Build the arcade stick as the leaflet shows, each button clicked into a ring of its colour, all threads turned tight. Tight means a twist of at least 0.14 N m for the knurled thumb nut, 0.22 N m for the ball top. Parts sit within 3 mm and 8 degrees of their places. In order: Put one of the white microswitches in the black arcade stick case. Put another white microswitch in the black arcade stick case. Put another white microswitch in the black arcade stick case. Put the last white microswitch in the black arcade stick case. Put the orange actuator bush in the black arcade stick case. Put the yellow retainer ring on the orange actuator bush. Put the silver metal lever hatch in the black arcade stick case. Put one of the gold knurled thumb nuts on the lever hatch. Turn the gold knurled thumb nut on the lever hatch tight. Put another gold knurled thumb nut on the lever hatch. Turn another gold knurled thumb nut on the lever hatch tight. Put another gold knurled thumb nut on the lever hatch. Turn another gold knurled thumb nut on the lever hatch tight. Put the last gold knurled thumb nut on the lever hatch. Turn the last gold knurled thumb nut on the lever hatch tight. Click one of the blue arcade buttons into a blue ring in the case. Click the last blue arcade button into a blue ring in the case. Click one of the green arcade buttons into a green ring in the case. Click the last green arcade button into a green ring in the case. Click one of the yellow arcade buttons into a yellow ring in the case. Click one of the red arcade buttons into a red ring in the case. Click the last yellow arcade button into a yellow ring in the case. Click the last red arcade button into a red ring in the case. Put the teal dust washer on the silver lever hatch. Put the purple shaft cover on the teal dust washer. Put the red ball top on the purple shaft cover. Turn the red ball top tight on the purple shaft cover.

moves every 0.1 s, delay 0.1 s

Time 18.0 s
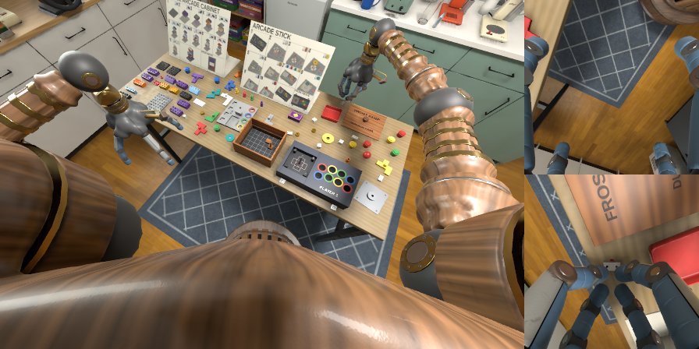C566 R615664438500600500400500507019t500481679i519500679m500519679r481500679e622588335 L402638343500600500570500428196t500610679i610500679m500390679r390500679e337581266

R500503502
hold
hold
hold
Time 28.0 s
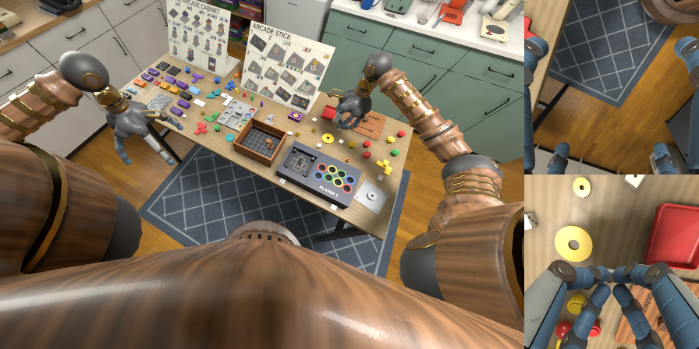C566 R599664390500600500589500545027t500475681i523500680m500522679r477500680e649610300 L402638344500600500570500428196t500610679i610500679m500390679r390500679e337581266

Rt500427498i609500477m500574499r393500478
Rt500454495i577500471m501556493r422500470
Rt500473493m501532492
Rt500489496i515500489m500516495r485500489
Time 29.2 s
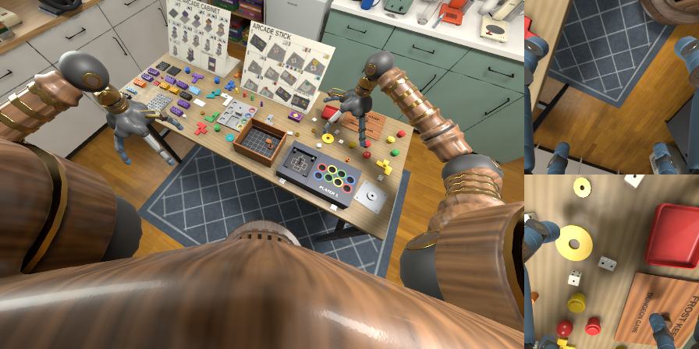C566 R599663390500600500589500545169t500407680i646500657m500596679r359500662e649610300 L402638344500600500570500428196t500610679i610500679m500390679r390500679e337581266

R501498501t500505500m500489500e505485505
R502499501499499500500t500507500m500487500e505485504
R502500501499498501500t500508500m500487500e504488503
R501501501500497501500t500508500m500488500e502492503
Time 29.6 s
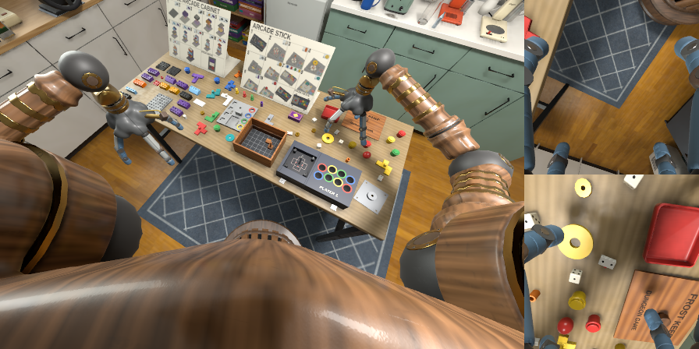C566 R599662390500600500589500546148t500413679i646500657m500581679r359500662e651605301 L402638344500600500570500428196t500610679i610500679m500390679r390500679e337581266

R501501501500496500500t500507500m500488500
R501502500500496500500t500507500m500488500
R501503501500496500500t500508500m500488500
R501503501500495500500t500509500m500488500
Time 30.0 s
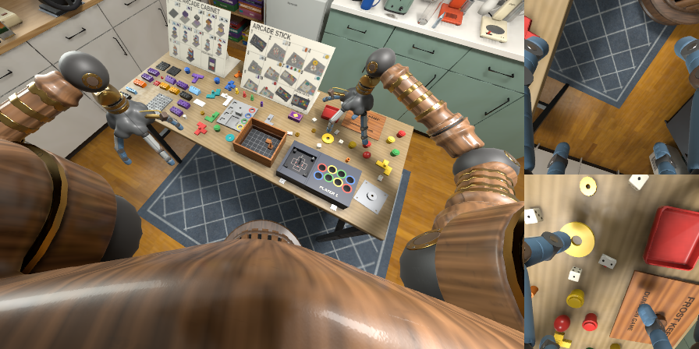C566 R599662390500600500586500551125t500422679i646500657m500567679r359500662e652604301 L402638344500600500570500428196t500610679i610500679m500390679r390500679e337581266

R501502501500495500500t500509500m500488500
R501502501500495500500t500511500m500488500
R501502501500494500500t500512500m500488500
R502502501499494501500t500512500m500488500
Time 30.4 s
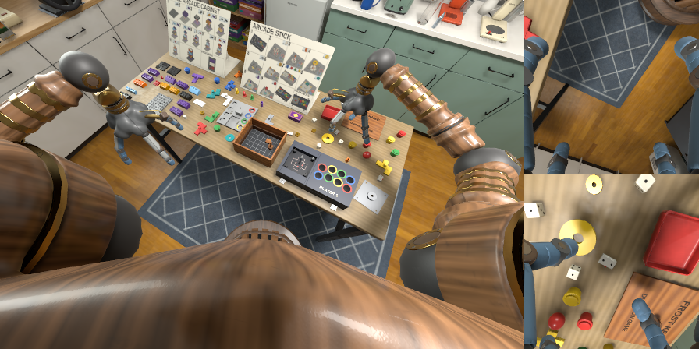C566 R599662390500600500582499558099t500435679i646500657m500553679r359500662e652604301 L402638344500600500570500428196t500610679i610500679m500390679r390500679e337581266

R502502501499494501500t500512500m500488500
R501503501500494500500t500512500m500488500
R500503501500493500500t500512500m500488500
R501502501500493500500t500512500m500488500
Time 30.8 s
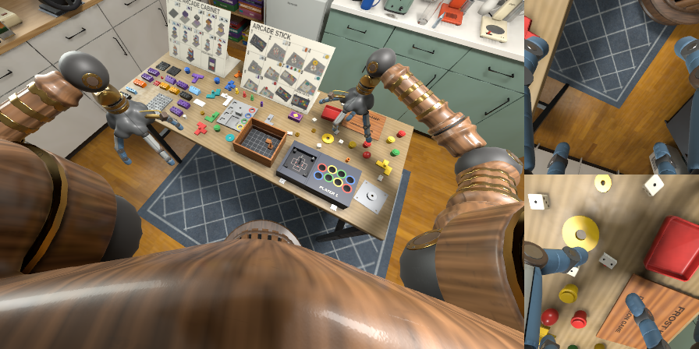C566 R599662390500600500577500564073t500448679i646500657m500541679r359500662e652603301 L402638344500600500570500428196t500610679i610500679m500390679r390500679e337581266

R501502501500493500500t500512500m500495500
R501503500500493500500t500512500m500495500
R501503501500493500500t500512500e502492503
R502502501500493500500t500502499i498500502m500493498r496500496
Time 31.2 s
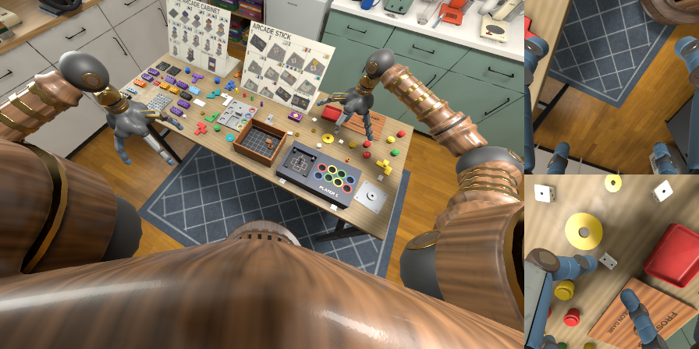C566 R599662390500600500568500573046t500465679i646500657m500531679r359500662e653602302 L402638344500600500570500428196t500610679i610500679m500390679r390500679e337581266

R502502501500494500500t500501500i501500500m500499500r495500495
Rt500502500r497500498
hold
Rr495500496
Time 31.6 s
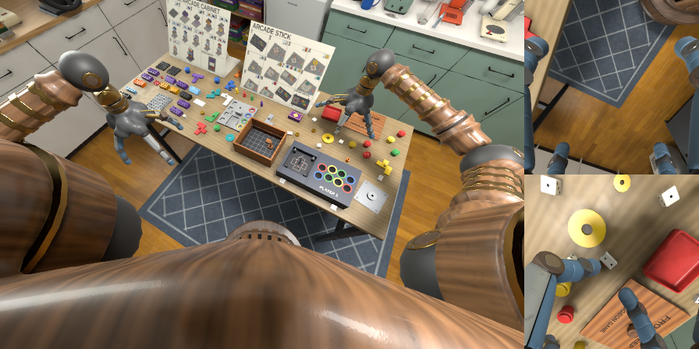C566 R599662390500600500563500578040t500469679i647500657m500528679r359500662e653601302 L402638344500600500570500428196t500610679i610500679m500390679r390500679e337581266

Rr496500496
R501503501500499500500
R501503501500496500500r498500498
R501503501500494501500
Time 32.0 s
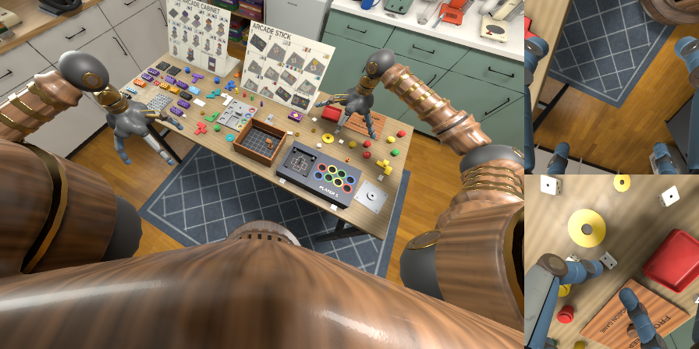C566 R599662390500600500562500578038t500471679i646500657m500529679r358500661e653601302 L402638344500600500570500428196t500610679i610500679m500390679r390500679e337581266

R501502501500493501500r497500497
R501503500499493500500r495500496
R501503500499494500500
R501503501500494500500r496500496
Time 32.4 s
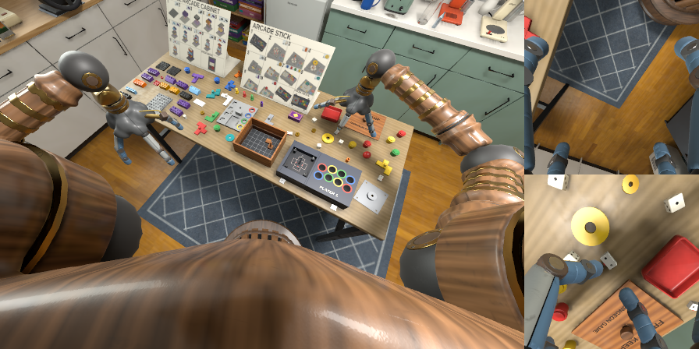C566 R599663390500600500555500584038t500471679i646500657m500529679r357500661e653600302 L402638344500600500570500428196t500610679i610500679m500390679r390500679e337581266

R501502501500494500500r499500499
R501502501500495500500
R501503501500495500500
R502503501500495500500
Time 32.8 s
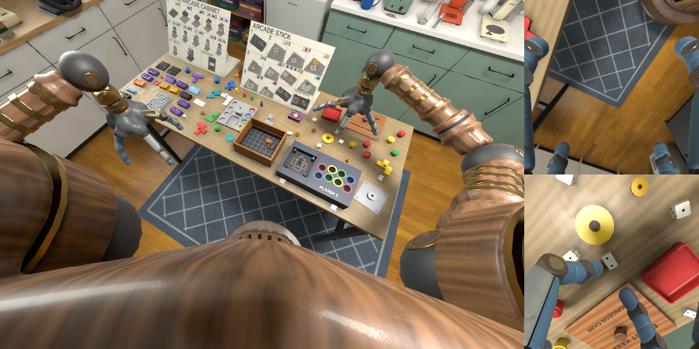C566 R599663390500600500546500589038t500471679i646500657m500529679r354500657e654600302 L402638344500600500570500428196t500610679i610500679m500390679r390500679e337581266

R502503501500495500500
R501503501500496500500
R501503501500496500500
R501502501500496500500
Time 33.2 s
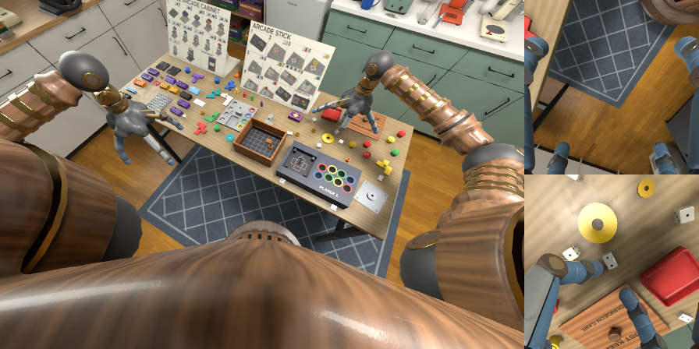C566 R599663390500600500541500591038t500471679i646500657m500529679r354500657e654600302 L402638344500600500570500428196t500610679i610500679m500390679r390500679e337581266

R501502501500496501500
R501503500500496501500
R501503500499497500500
R501503501499497500500
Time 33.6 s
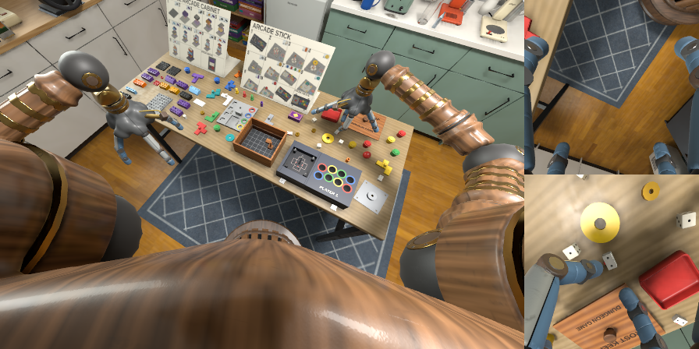C566 R599664390500600500534500594038t500471679i646500657m500529679r354500657e654599302 L402638344500600500570500428196t500610679i610500679m500390679r390500679e337581266

R501502502500497500500
R501502501500497500500
R501502501500498500500
R501503501500498500500e501494502
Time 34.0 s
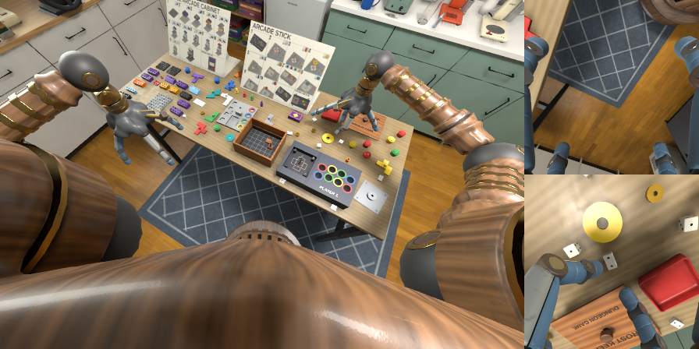C566 R599664390500600500530500595038t500471679i646500657m500529679r354500657e654599302 L402638344500600500570500428196t500610679i610500679m500390679r390500679e337581266

hold
R501502501500499500500
R501502501
hold
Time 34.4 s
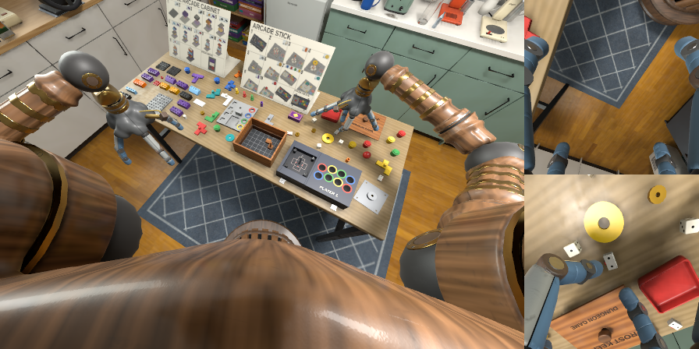C566 R599664390500600500528500596038t500471679i646500657m500529679r354500657e654598302 L402638344500600500570500428196t500610679i610500679m500390679r390500679e337581266

hold
Rt500498501i499500501m500502501r501500501
Rt500484505i492500507m500519505r508500507
Rt500461508i482500513m500545507r520500514
Rt500441504i471500518m500567502r529500518
Rt500444498i476500514m500562496r524500514
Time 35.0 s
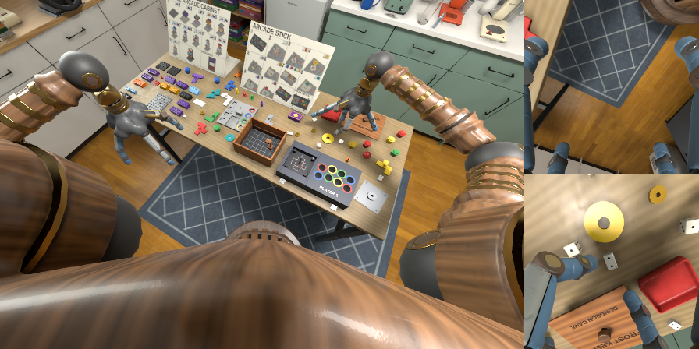C566 R599664390500600500528500596072t500454684i639500663m500546684r361500664e654598302 L402638344500600500570500428196t500610679i610500679m500390679r390500679e337581266

Rt500462494i482500508m500538493r518500508
Rt500478494i489500505m500520494r510500504
Rt500491497r506500502
Rt500494497
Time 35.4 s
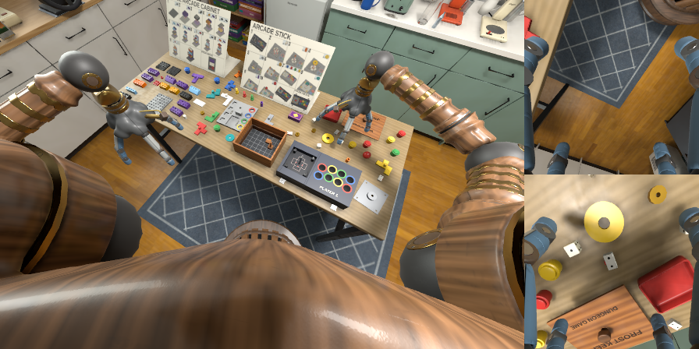C566 R599664390500600500528500596189t500397681i613500678m500605680r388500678e654598302 L402638344500600500570500428196t500610679i610500679m500390679r390500679e337581266

Ri498500500m500501499r502500500
Rt500511499i493500500m500494500r507500501
R501501501i488500500m500489500r512500500
Rt500511500i489500500m500489500r512500500
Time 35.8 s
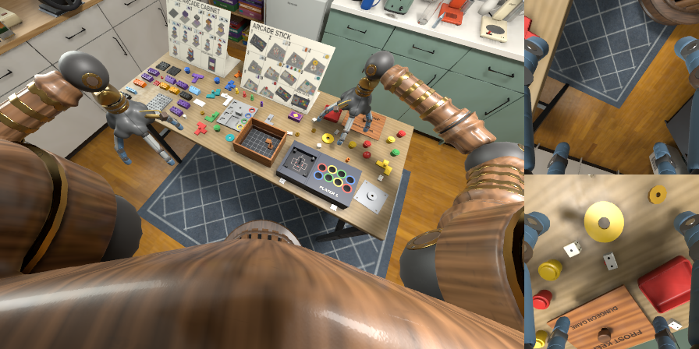C566 R599664390500600500528500596194t500394679i608500679m500607679r392500679e654598302 L402638344500600500570500428196t500610679i610500679m500390679r390500679e337581266

R501501501t500506499i489500499m500489499r511500499
R501501501t500504500i490500500m500489500r511500500
R501500501t500504500i489500500m500489500r512500500
R501500501t500505500i488500500m500488500r512500500
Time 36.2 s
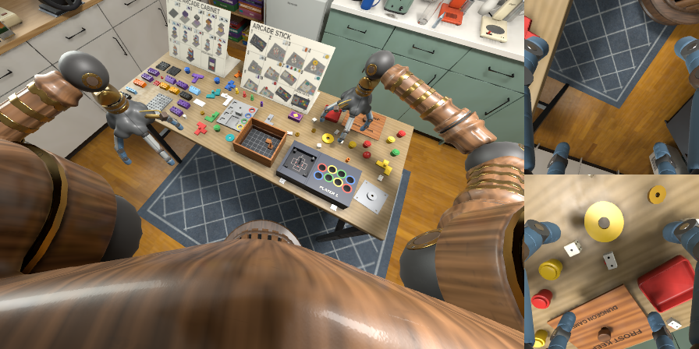C566 R599663390500600500528500596164t500407679i591500679m500591679r409500679e654598302 L402638344500600500570500428196t500610679i610500679m500390679r390500679e337581266

Rt500507500i489500500m500489500r512500500
R501501500t500508500i489500500m500489500r512500500
R501500500t500508500i488500500m500488500r512500500
R501500501t500508500i488500500m500488500r512500500
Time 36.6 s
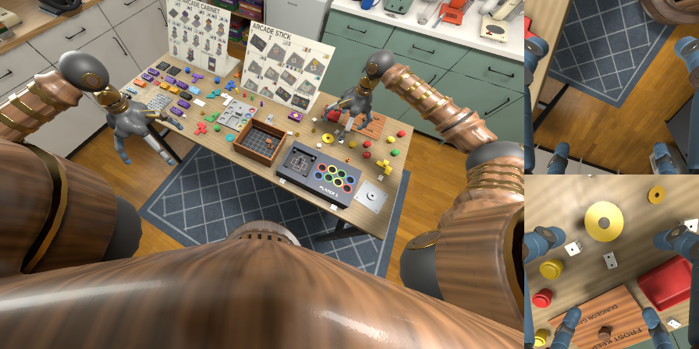C566 R599663390500600500528500596143t500415679i578500679m500578679r424500679e654598302 L402638344500600500570500428196t500610679i610500679m500390679r390500679e337581266

R501500501t500509500i488500500m500488500r512500500
Rt500509500i488500500m500488500r512500500
R500501500t500509500i488500500m500488500r512500500
R500501500500499500500t500510500i488500500m500488500r512500500
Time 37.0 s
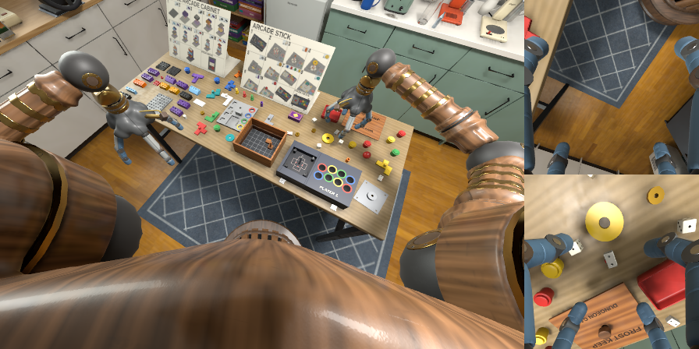C566 R599662390500600500528500596118t500426679i564500679m500563679r438500679e654597302 L402638344500600500570500428196t500610679i610500679m500390679r390500679e337581266

Rt500512500i488500500m500488500r512500500
R501502501500498500500t500512500i487500500m500488500r512500500
Rt500512500i487500500m500488500r512500500
R501503501500498501500t500512500i487500500m500487500r512500500
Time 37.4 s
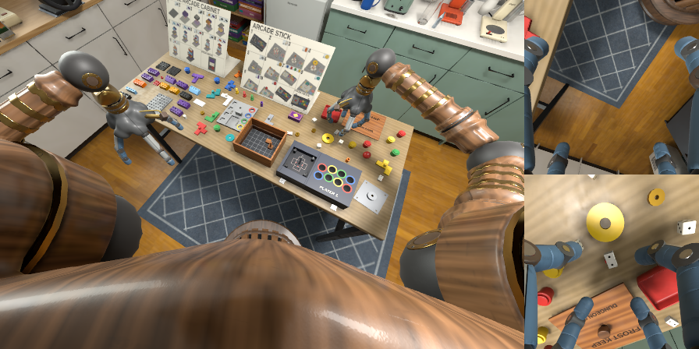C566 R599662390501600500526500597090t500440679i549500679m500549679r452500679e655597302 L402638344500600500570500428196t500610679i610500679m500390679r390500679e337581266

R501503501500498501500t500512500i487500500m500487500r512500500
R501502501500498500500t500512500i487500500m500487500r513500500
R501502501500498500500t500512500i487500500m500487500r513500500
R501502501499497500500t500512500i487500500m500487500r513500500
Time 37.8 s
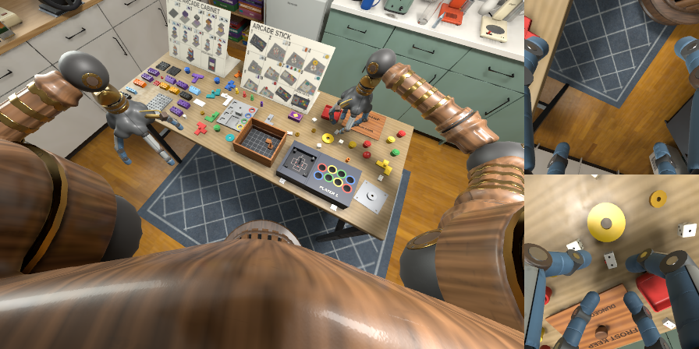C566 R599662390500600500523500597060t500455679i534500680m500534679r466500679e655597302 L402638344500600500570500428196t500610679i610500679m500390679r390500679e337581266

R501502500t500512499i487500499m500487499r513500499
R500502500500498500500t500513500i493500499m500493499r506500499
R501503501500497500500t500512500i494500499m500494499r506500499
R501503501500497500500t500511500
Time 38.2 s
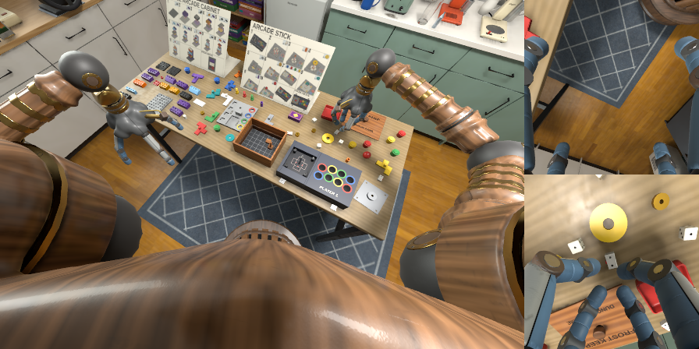C566 R599662390500600500520500598034t500469679i522500679m500522679r478500679e655597302 L402638344500600500570500428196t500610679i610500679m500390679r390500679e337581266

R501503501500498500500t500501499i495500499m500495499r504500499
R501502501500498500500t500502498i493500497m500493497r507500497
R500502501500497500500t500501500i500501500m500501500r499500500
Rt500504500i498500499m500498499r502500499
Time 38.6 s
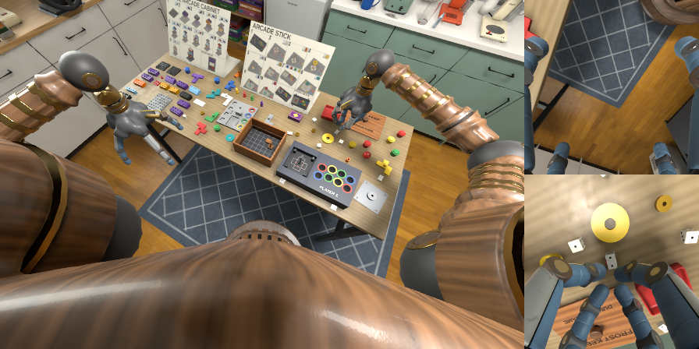C566 R599662390500600500516500599022t500476678i517500678m500517678r482500678e655597302 L402638344500600500570500428196t500610679i610500679m500390679r390500679e337581266

Rt500504499i498500499m500498499r502500499
hold
Rt500499501i502500501m500502501r498500501
Rt500501500i499500500m500499500r501500500
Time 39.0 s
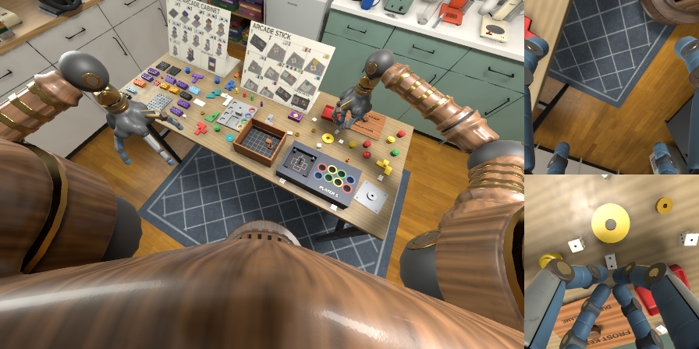C566 R599662390501600500514500599015t500480677i515500677m500515677r485500676e655597302 L402638344500600500570500428196t500610679i610500679m500390679r390500679e337581266

R501503500500499501500i498500499m500499499
R501503500500498501500t500501501i504500502m500503502r497500502
R501503501500498500500t500501500i501500500m501500500r500499500
R501502501500498500500t500502499i499500499m500498499r502500499
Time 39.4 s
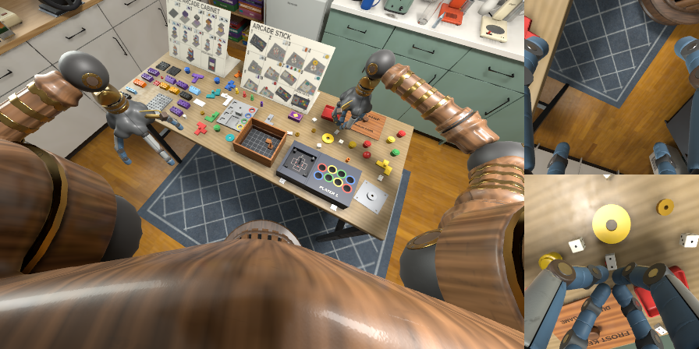C566 R599662390500600500512500599016t500481678i517500678m500517678r483500678e655597302 L402638344500600500570500428196t500610679i610500679m500390679r390500679e337581266

R501502501500497500500t500500501i503500501m500503501r498500501
R501503501500497500500
R501503500500498500500i504500502m500504502r496500502
R501503500500498500500
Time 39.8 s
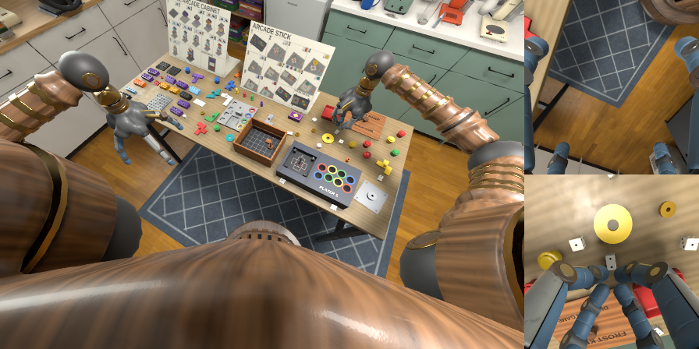C566 R599663389500600500508500600018t500481679i519500678m500519678r482500679e655597302 L402638344500600500570500428196t500610679i610500679m500390679r390500679e337581266

R501503501500498500500
R500503501499498500500
R500503501499498500500
R501503501500498500500
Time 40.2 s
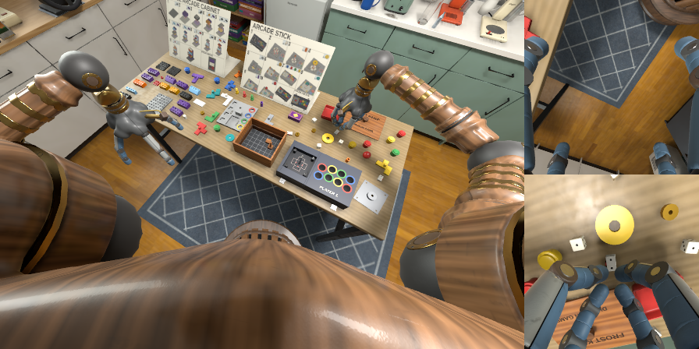C566 R598663389500600499506501600019t500481679i519500679m500519679r481500679e655597302 L402638344500600500570500428196t500610679i610500679m500390679r390500679e337581266

hold
R501502500500498501500
R501503500
R501503501500498500500e500495503
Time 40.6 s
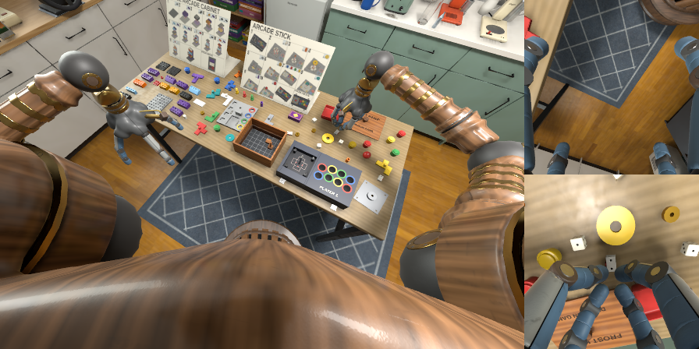C566 R598663389500600500503500600019t500481679i519500679m500519679r481500679e655597302 L402638344500600500570500428196t500610679i610500679m500390679r390500679e337581266

R500503501e500494504
R500502501500498500500
R501503500
R501503500500499500500
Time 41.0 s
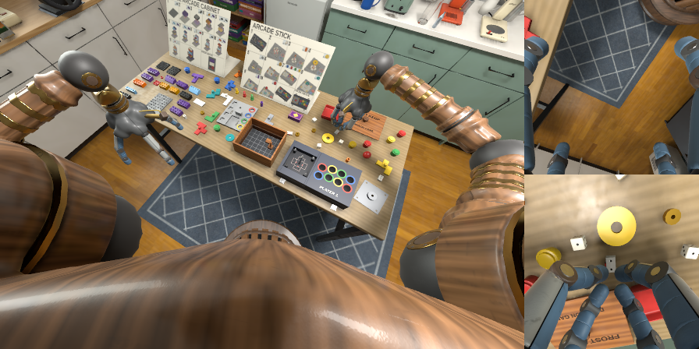C566 R598663389500600500500500600019t500481679i519500679m500519679r481500679e655596302 L402638344500600500570500428196t500610679i610500679m500390679r390500679e337581266

R501503501500499500500
R500503501500498500500
hold
hold
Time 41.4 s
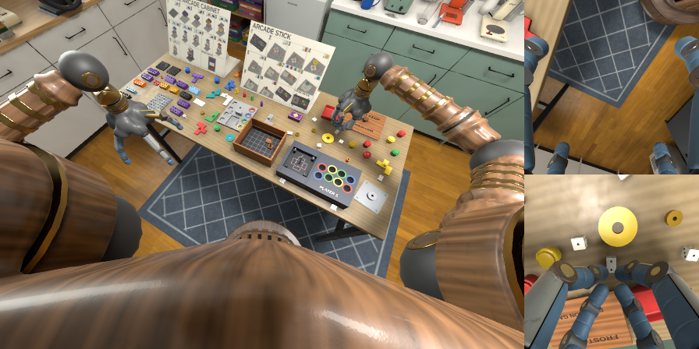C566 R598664389500600500498500600019t500481679i519500679m500519679r481500679e655596302 L402638344500600500570500428196t500610679i610500679m500390679r390500679e337581266

R501502501500499501500
hold
R501503501500499500500
hold
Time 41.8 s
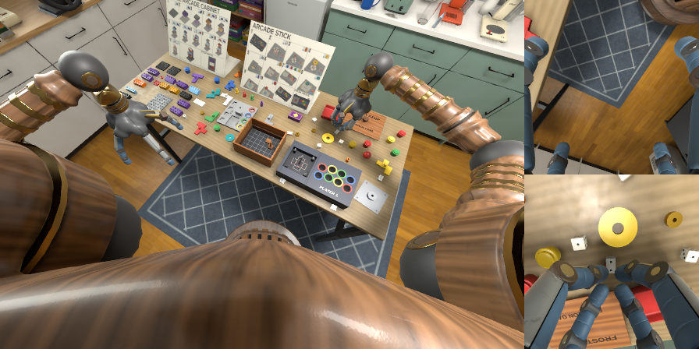C566 R598664389500600500497500600019t500481679i519500679m500519679r481500679e655596302 L402638344500600500570500428196t500610679i610500679m500390679r390500679e337581266

R501503501500499500500
hold
R501502500499499500500
hold
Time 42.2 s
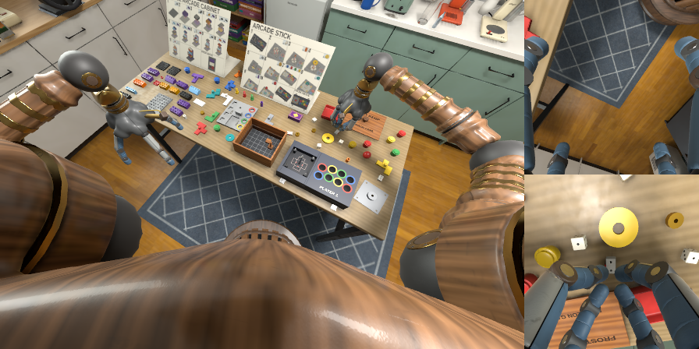C566 R598664389500600500495500600019t500481679i519500679m500519679r481500679e655596302 L402638344500600500570500428196t500610679i610500679m500390679r390500679e337581266

hold
R501504501
R501512501
R501521501
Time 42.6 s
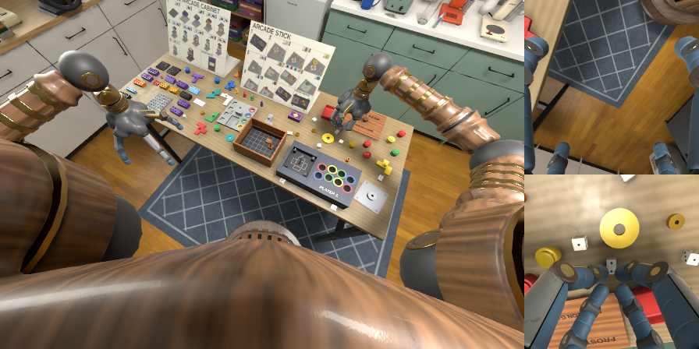C566 R598665389500600500495500600019t500481679i519500679m500519679r481500679e655596302 L402638344500600500570500428196t500610679i610500679m500390679r390500679e337581266

R501521501501500500500
R502517501
R501513500
R501511501e499499502
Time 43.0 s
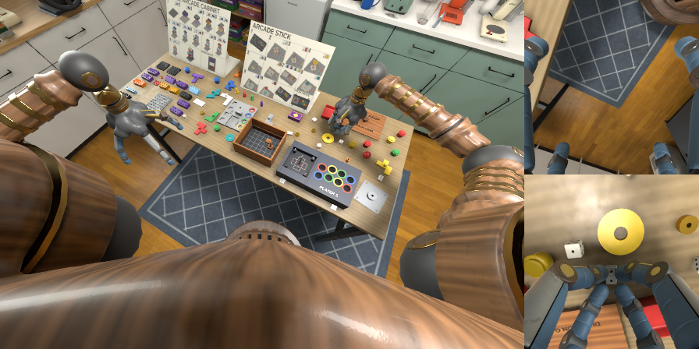C566 R598673389500600500495500600019t500481679i519500679m500519679r481500679e654601301 L402638344500600500570500428196t500610679i610500679m500390679r390500679e337581266

hold
R500503501500501500500
R497503503500506500500t500500499
R493503506500512500500
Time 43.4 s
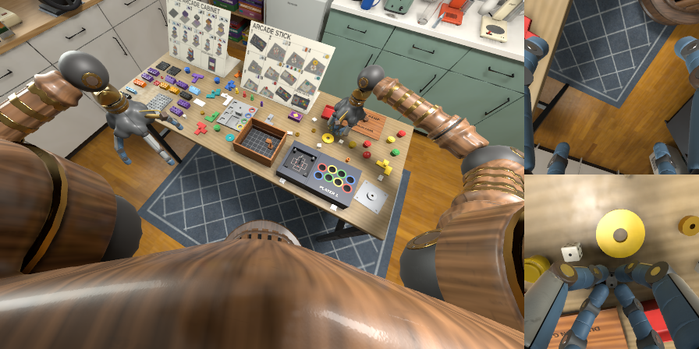C566 R598674389500600500497500600019t500481679i519500679m500519679r481500679e654601301 L402638344500600500570500428196t500610679i610500679m500390679r390500679e337581267

R489503508500517501500
R486503510500521501500
R484503510500523500500e487504515
R485502510500522500500e487502515
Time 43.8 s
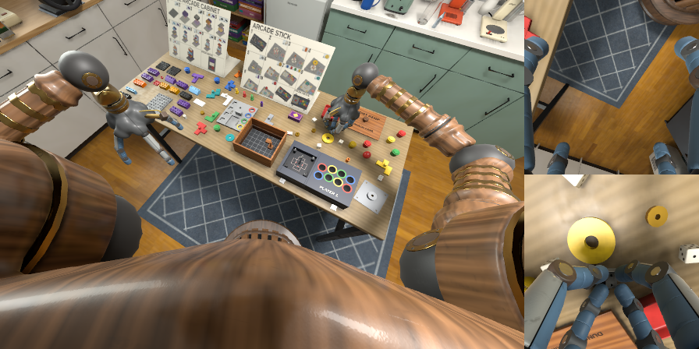C566 R592674392500600500524500597019t500481678i519500679m500519679r481500679e650604304 L402638344500600500570500428196t500610679i610500679m500390679r390500679e337581267

R488503508500518500500
R492503506500513500500
R496503504500507500500
Rt500500501r500501500
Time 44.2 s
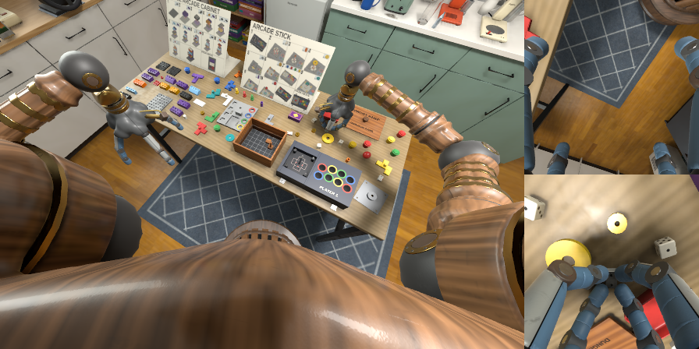C566 R587674395500600500547500588019t500481678i519500679m500519679r481500679e646606308 L403638344500600500570500428196t500610679i610500679m500390679r390500679e337581267

Rm500501501
hold
R501502500
R501494501
R501484501m499500500
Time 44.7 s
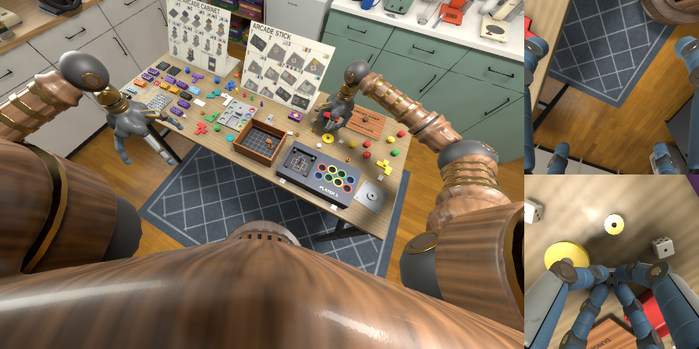C566 R587673395500600500548500588019t500481679i519500679m500520679r481501679e645606309 L403638344500600500570500428196t500610679i610500679m500390679r390500679e337581266

R501479501
R501481501r500499500e503486505
R501488501m500500499
hold
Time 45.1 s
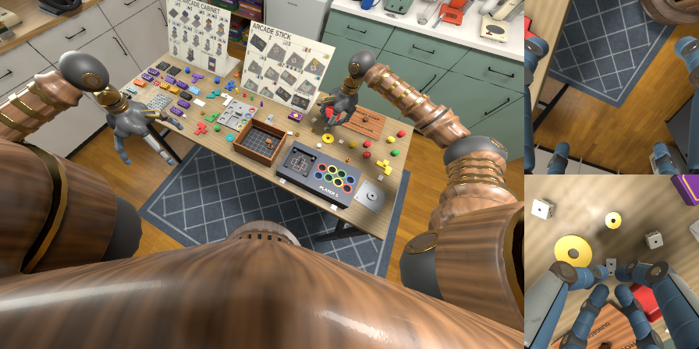C566 R587664395500600501547499588019t500481679i519500679m500519679r481500679e647601310 L402638344500600500570500428196t500610679i610500679m500390679r390500679e337581266

R501502501
hold
hold
Rt500491503i513500505m500509504r487500505
Rt500466508i552500510m500529508r458500510
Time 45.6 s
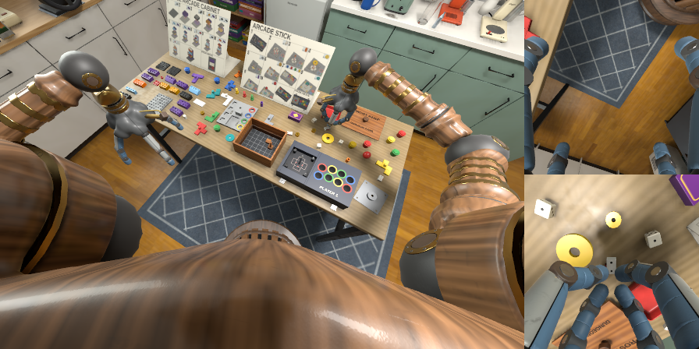C566 R587664395500600500547500588019t500481679i519500679m500520678r481500679e647601310 L402638344500600500570500428196t500610679i610500679m500390679r390500679e337581266

Rt500439507i593500499m500560506r412500500
Rt500428499i601500482m500565502r390500477
Ri572500476m500561494r421500477
Rt500475494i537500481r460500480
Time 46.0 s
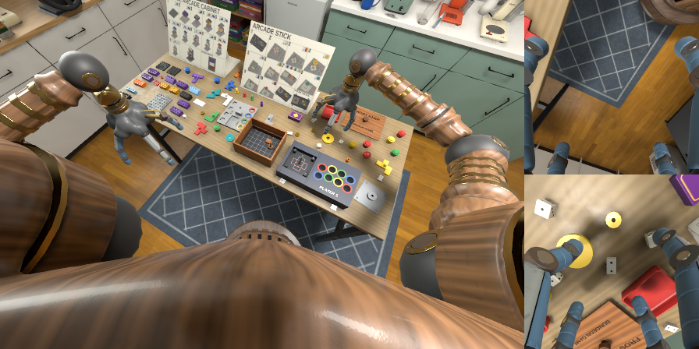C566 R587664395500600500547500588148t500412686i614500679m500579686r385500678e647601310 L402638344500600500570500428196t500610679i610500679m500390679r390500679e337581266

Rt500485495i516500489m500522494r488500491
Rt500493497i513500490r490500492
Rt500493497i506500495r490500492
Rt500501499i508500493m500500499
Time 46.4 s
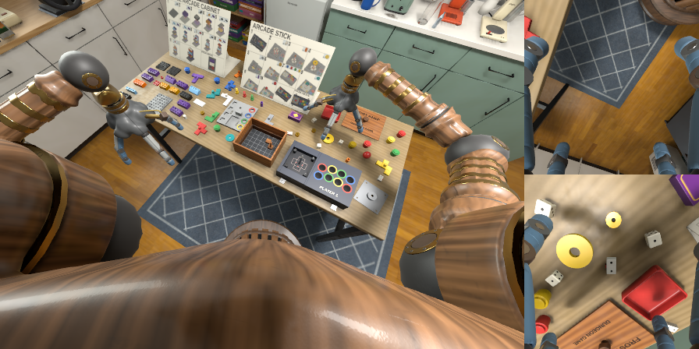C566 R587664395500600500547500588195t500393680i638500664m500608680r361500663e647601310 L402638344500600500570500428196t500610679i610500679m500390679r390500679e337581266

R501501501t500511499m500493499
R501499501t500514500m500489500
R501497501m500489500
R501497501t500506500m500489500
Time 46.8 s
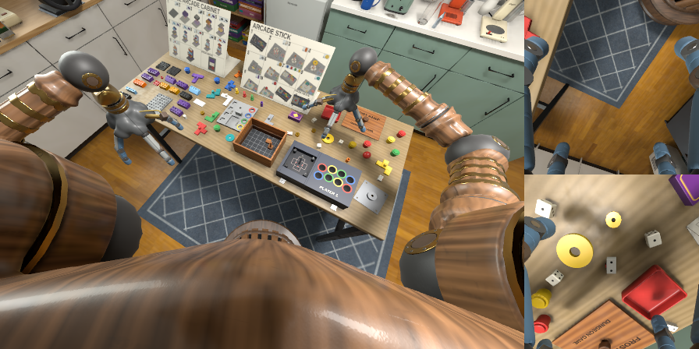C566 R587663395500600500547500588177t500404679i644500660m500600679r354500658e647601310 L402638344500600500570500428196t500610679i610500679m500390679r390500679e337581266

R501496501t500504500m500490500
R501496501t500504500m500490500
R501495501t500505500m500489500
R501494501t500507500m500489500
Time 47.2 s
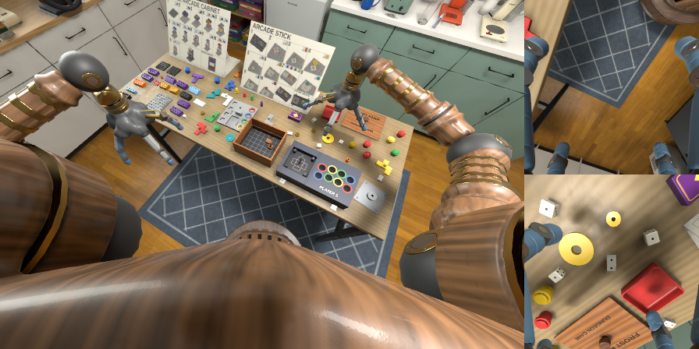C566 R587661395500600500547500588161t500409679i644500660m500590679r354500658e647600310 L402638344500600500570500428196t500610679i610500679m500390679r390500679e337581266

R501494501t500508500m500489500
R501494501t500508500m500489500
R501493501t500507500m500489500
R501493501t500507500m500489500
